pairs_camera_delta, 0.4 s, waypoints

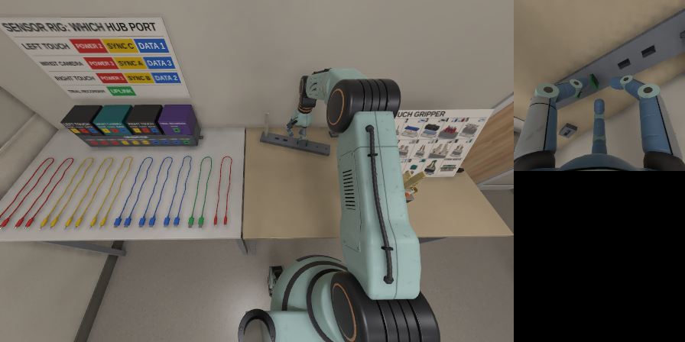R 200 -178 855, 0 54 84, -25 -81 52, 37, tips 0 -26 146, 23 13 147, -23 13 147. Base. Head 0 58. Camera 705, 0 -53 -85

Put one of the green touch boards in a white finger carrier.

position x=+2 y=+17 z=+27 rotation rx=+0.2 ry=+0.4 rz=+0.0 grip=+1 thumb thumb_x=+0 thumb_y=+0 thumb_z=+0 index index_x=+0 index_y=+0 index_z=+0 middle middle_x=+0 middle_y=+0 middle_z=+0 | base forward=+0 left=+0 turn_left=+0.0
